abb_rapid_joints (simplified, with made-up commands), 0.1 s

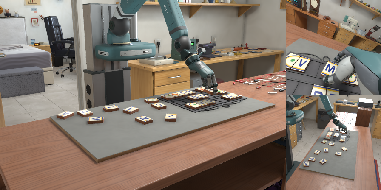R joints -6 43 111 -15 30, 626 93 70, 10 31 -95, 96 -29 1, 34, tips 17 11 124, 15 76 125, 7 45 63. Torso joints 690. Base. Camera 1416 -849 384, -78 57 -27, 59 81 -1
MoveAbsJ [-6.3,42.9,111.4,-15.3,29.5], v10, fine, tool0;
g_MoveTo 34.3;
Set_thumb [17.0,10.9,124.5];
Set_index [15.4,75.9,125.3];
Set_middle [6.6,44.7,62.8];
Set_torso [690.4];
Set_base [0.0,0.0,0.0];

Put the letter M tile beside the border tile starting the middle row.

MoveAbsJ [-13.1,41.8,114.0,-15.6,27.4], v400, fine, tool0;
g_MoveTo 19.4;
Set_thumb [17.0,31.9,121.5];
Set_index [17.4,55.4,121.1];
Set_middle [6.6,44.8,62.8];
